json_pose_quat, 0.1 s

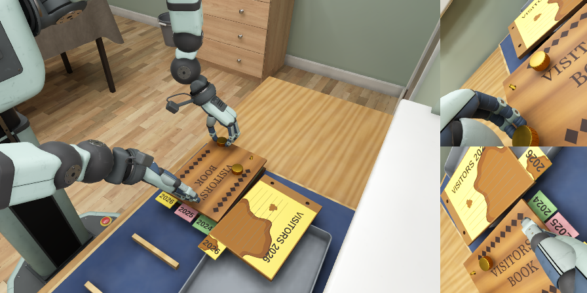R 432 180 145, 21 98 -4, 32 -10 -94, 25, tips 46 87 62, 22 121 81, 4 128 85, -14 118 87. L 398 343 70, 0 -1 -100, -98 -21 0, 21, tips 13 -23 104, 20 -58 105, 5 -57 105, -9 -36 46. Base. Camera 717 -154 595, -40 61 -68, 84 55 1
{"right": {"position": [0.432, 0.180, 0.145], "rotation": [0.668, -0.718, -0.049, -0.191], "gripper": 0.025, "thumb": [0.046, 0.087, 0.062], "index": [0.022, 0.121, 0.081], "middle": [0.004, 0.128, 0.085], "ring": [-0.014, 0.118, 0.087]}, "left": {"position": [0.398, 0.343, 0.070], "rotation": [0.005, 0.779, -0.627, 0.004], "gripper": 0.021, "thumb": [0.013, -0.023, 0.104], "index": [0.020, -0.058, 0.105], "middle": [0.005, -0.057, 0.105], "ring": [-0.009, -0.036, 0.046]}, "base": [0.000, 0.000, 0.000]}

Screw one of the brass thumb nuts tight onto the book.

{"right": {"position": [0.431, 0.180, 0.141], "rotation": [0.668, -0.719, -0.047, -0.187], "gripper": 0.028, "thumb": [0.047, 0.087, 0.062], "index": [0.022, 0.122, 0.080], "middle": [0.000, 0.133, 0.078], "ring": [-0.014, 0.122, 0.082]}, "left": {"position": [0.398, 0.343, 0.068], "rotation": [0.004, 0.806, -0.592, 0.002], "gripper": 0.022, "index": [0.019, -0.058, 0.105], "ring": [-0.009, -0.035, 0.048]}}
